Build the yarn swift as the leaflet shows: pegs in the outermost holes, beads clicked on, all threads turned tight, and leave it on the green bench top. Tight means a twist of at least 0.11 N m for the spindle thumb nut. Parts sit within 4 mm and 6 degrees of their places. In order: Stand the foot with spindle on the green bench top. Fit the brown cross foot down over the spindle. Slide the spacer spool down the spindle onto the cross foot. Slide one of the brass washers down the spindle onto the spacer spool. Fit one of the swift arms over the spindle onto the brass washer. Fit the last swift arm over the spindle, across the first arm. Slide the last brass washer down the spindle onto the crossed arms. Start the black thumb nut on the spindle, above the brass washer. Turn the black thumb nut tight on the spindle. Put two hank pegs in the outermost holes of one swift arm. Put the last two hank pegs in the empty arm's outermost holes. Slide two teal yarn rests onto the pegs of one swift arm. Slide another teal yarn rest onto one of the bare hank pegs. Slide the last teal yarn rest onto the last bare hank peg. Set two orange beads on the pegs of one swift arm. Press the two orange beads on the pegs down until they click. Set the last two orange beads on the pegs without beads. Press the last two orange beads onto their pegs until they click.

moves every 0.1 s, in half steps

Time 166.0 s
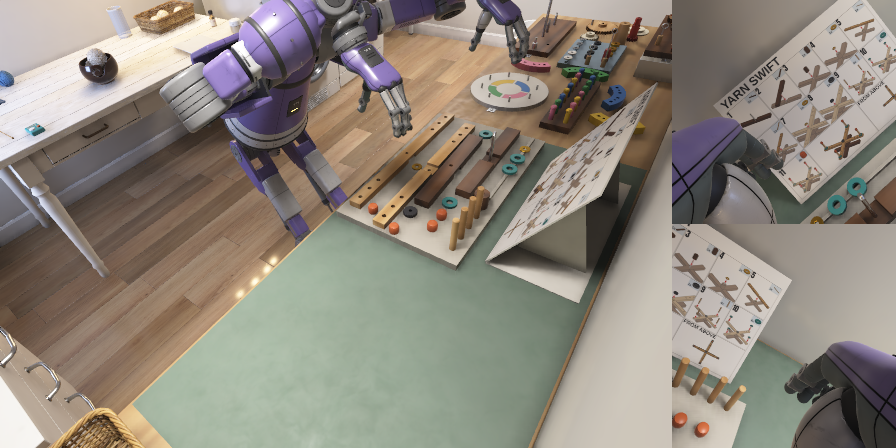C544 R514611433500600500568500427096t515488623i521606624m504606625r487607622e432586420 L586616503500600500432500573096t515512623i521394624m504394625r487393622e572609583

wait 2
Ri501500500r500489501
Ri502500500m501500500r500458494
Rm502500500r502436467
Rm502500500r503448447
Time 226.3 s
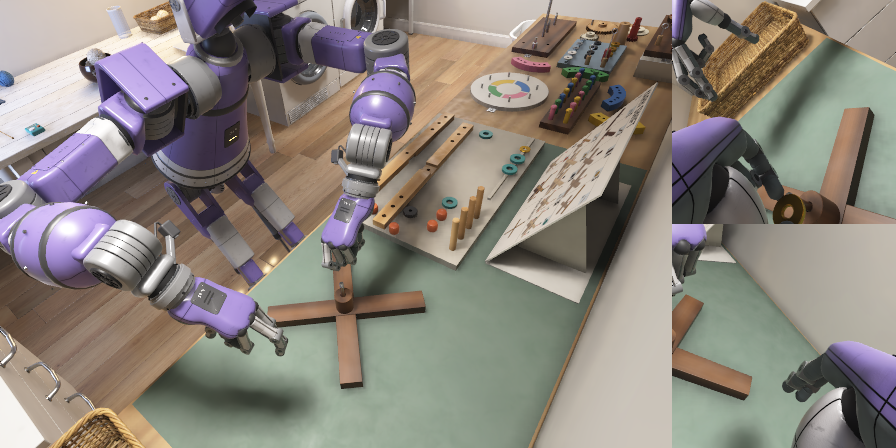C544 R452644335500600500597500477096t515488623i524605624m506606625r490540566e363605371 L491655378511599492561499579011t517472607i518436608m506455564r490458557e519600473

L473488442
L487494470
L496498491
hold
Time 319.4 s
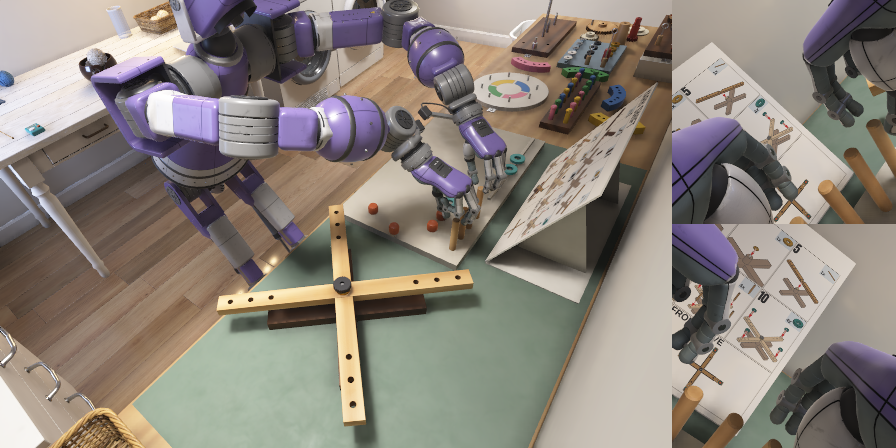C544 R548660408516598487578479441028t515525625i524568625m506568625r490540566e459590395 L567659431509598481455521587028t515475624i524432625m506431625r490460566e532605533

R500572500 L498576500
R500568500 L500570500
R500564500e500560500 L500566500
R500544500 L500548500
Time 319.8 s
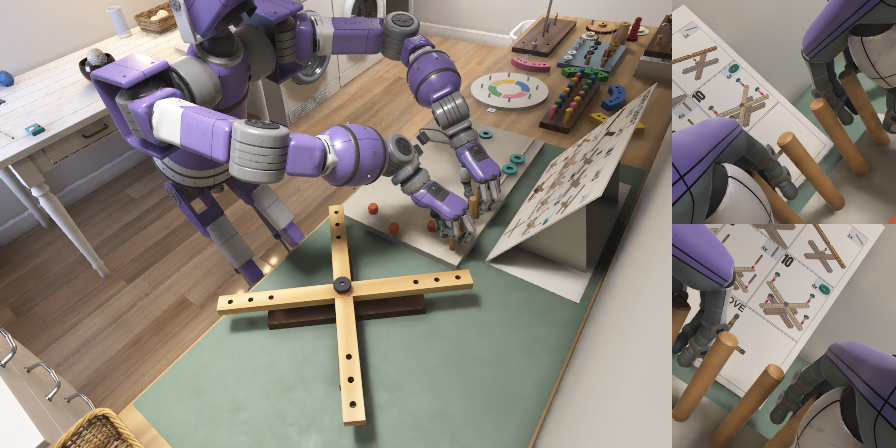C544 R548674408517598487578479441028t515525625i524568625m506568625r490540566e460602395 L567674431509598481455521587028t515475624i524432625m506431625r490460566e532612530

R498526500 L500530500
R500512500
hold
L500502500
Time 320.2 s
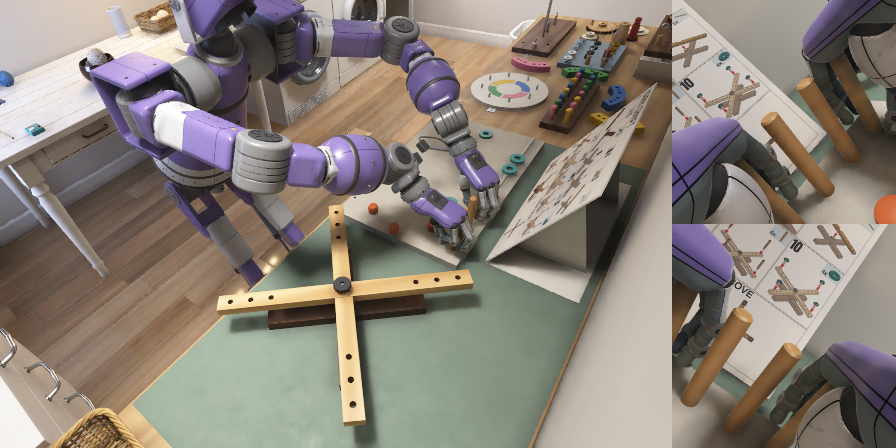C544 R548678408517598487578479441028t515525625i524568625m506568625r490540566e460606395 L567678431509598481455521587028t515474624i524432625m506431625r490460566e532614530

Rt500504500i500498500m500498500 Lt500499500i500503500m500503500
Rt500506500i500495500m500495500 Lt500496500i500505500m500505500
Rt500506500 Li500505500m500505500
Rt500506500i500495500m500495500 Li500505500m500505500
Rt500505500i500495500m500495500 Lt500496500i500505500m500505500
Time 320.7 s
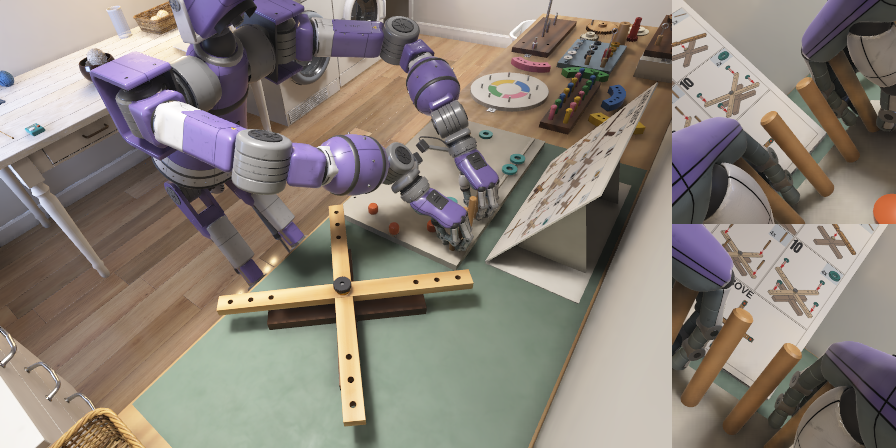C544 R548678408517598487578479441018t515531625i524564625m506564625r490540566e460606395 L567678431509598481455521587021t515472624i524436625m506436625r490460566e532614530

Rt500505500i500495500m500495500 Li500505500m500505500
Rt500505500i500495500m500495500 Lt500496500i500505500m500505500
Rt500501500i500495500m500499500 Lt500496500i500506500m500505500
Ri500495500 Lt500496500i500506500m500505500
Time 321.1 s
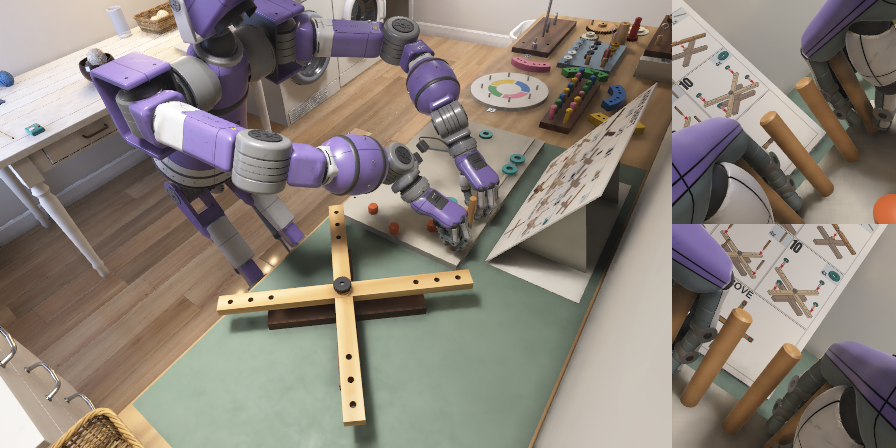C544 R548678408517598487578479441010t515534625i524558626m506559626r490540566e460606395 L567678431509598481455521587011t515468624i524443626m506443626r490460566e532614530

Rt500505498i500499499m500498499 Lt500501500i500506500m500501500
Rt500508498i499499499m500496499r500500498 Lt501496499i499502499m500502499r500500499
Ri499500499r500500497 Lr500500497
Lt501495499
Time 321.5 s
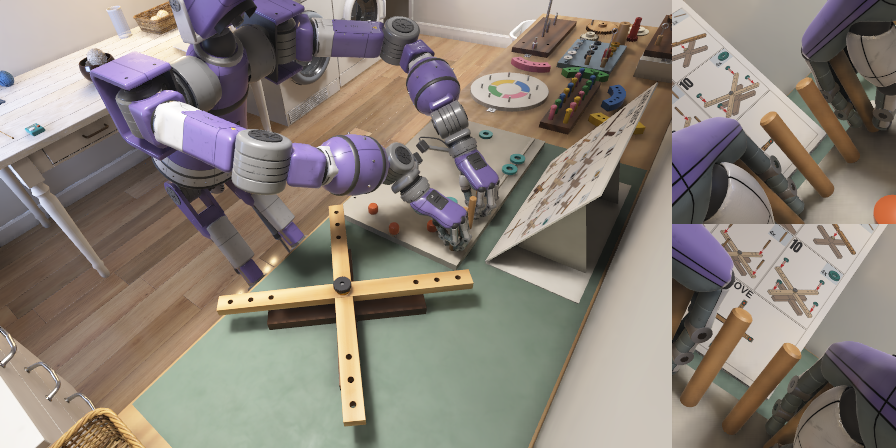C544 R548678408517598487578479441008t515535625i524557625m506559626r490540564e460606395 L567678431509598481455521587009t515468624i524445626m506444626r490460565e532614530

R500504500i500498499r500500497 L500504500r500500497
R500506500r500501498 L500506500r500500497
R500506500 L500506500r500499498
hold
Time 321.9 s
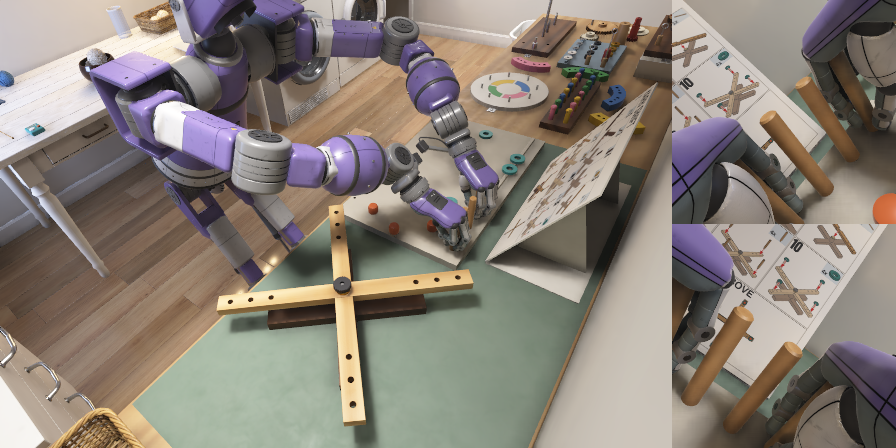C544 R548678408517598487578479441008t515535625i524557625m506559626r490541562e460606395 L567678431510598481455521587009t515467624i523444626m506444626r490459562e532614530

hold
R500484500 L500486500
R500464500 L500466500
R502448499 L500448498
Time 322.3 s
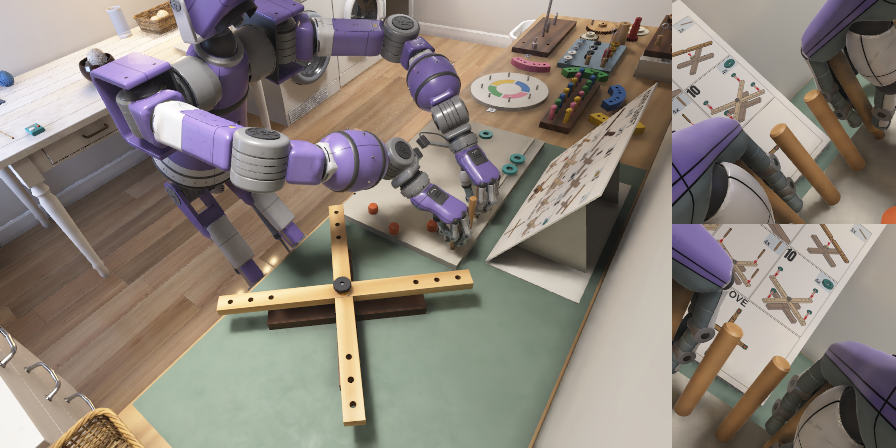C544 R548673408517598487578479441008t515536625i524557625m506559626r490541561e459604395 L567674431509598481455521587009t515467624i523444626m506444626r490459561e532613531

R498446500e496464493 L500444500e502470509
R489450495500498500500e489462485 L500442500e503466507
R476456490500494500500e476466472 L500438498
R447468479500488502500e452468450 L497424493
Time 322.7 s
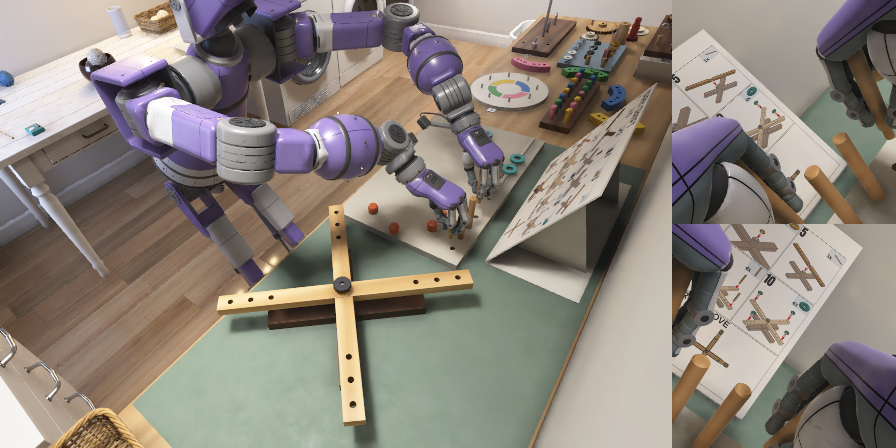C544 R544663407518598487579478443008t515536625i524557625m506559626r490541561e456596391 L567660431509598481455521587009t515467624i523444626m506444626r490459561e532606532

R421476469500482502500e428468431 L494412482502498500500
R406482463502480500500e409470425 L481430452502496500500t499497499r500500499
R401484460502478500500e401472431 L469458423502496500500
R401484460501478502500 L465478405500496500500
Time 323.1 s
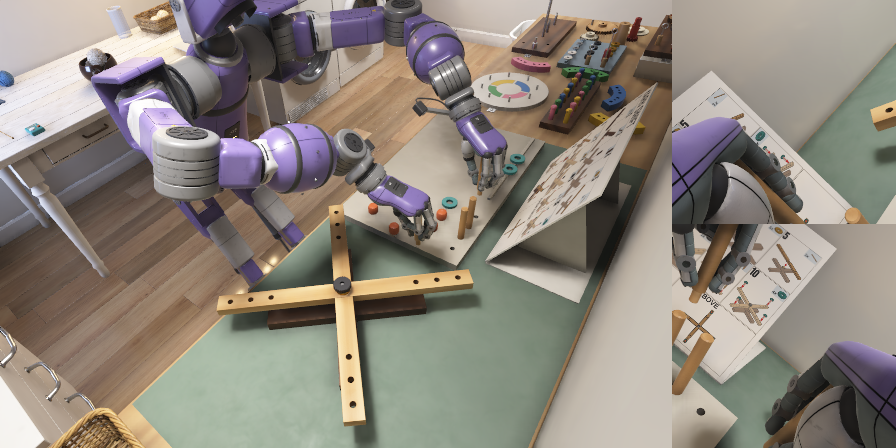C544 R524659399519598490587479456008t515536625i524557625m506559626r490541561e438590376 L562647419509598482452520586009t515468624i523444626m506444626r490459561e533600525

R403484460501478502500m500495498r500500499 L464488401500496500500
R402484462501478502500 L462498402502496500500
R403486460500478502500e376486466 L462502402500496500500e489498401
R399488459500478502500e372488478 L462508401500496500500e481500399
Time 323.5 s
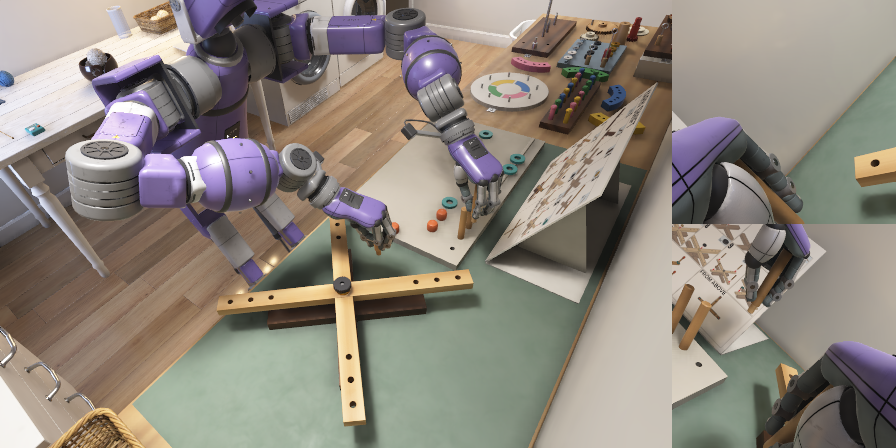C544 R503655390520598493593479471008t515535625i524557625m507559626r490541561e413587366 L554647397509598483450519584009t515468624i523444626m506444626r490459560e533600504

R401488460501478502500 L462512401e474506401
R402490462501478502500e363518498 L463518405500498500500e467512406
R404492463501480502500e360540508 L466520410500496500500e460514408
R401492460501480502500e361548522 L469518421e458512416
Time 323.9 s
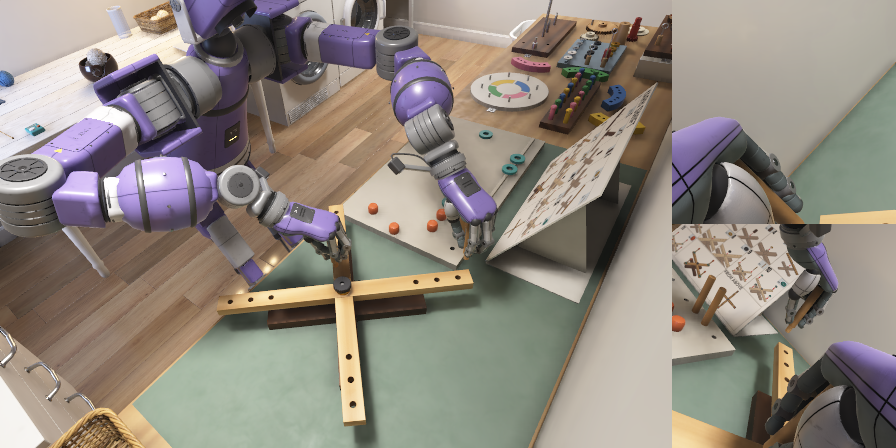C544 R482653382519598497597480486008t515535625i524557625m507559626r490541561e383591365 L546651377509598484448518583009t515468624i523444626m506444626r490459560e525602483

R401496458500478502500e368548535 L477514441
R401498460500478502500 L490506471
R401498460500478502500 L498504491500498500500
R403498460500478502500
